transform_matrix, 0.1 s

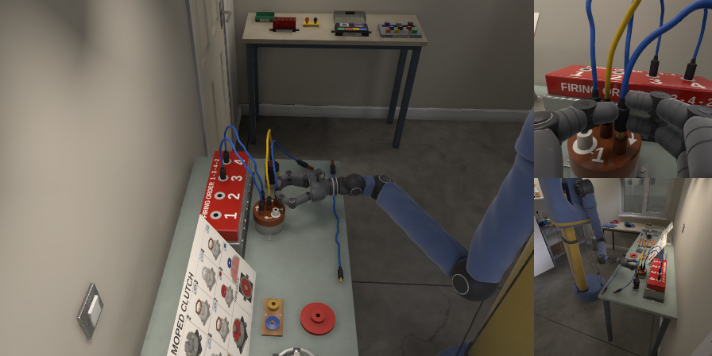R 183 -911 138, 61 -79 -7, -79 -61 1, 6, tips 0 -16 159, 15 11 161, -15 14 162. Base. Camera 1105 -270 1193, -60 -44 -66, -59 81 -1
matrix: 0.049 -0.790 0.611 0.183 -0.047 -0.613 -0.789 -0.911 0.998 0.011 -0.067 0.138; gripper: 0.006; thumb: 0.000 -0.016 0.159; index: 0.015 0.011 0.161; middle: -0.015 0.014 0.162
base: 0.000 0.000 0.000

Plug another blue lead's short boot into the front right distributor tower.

matrix: 0.050 -0.790 0.611 0.183 -0.050 -0.613 -0.788 -0.911 0.997 0.008 -0.070 0.132; gripper: 0.000; thumb: 0.000 0.007 0.143; index: 0.015 -0.009 0.148; middle: -0.015 -0.007 0.149
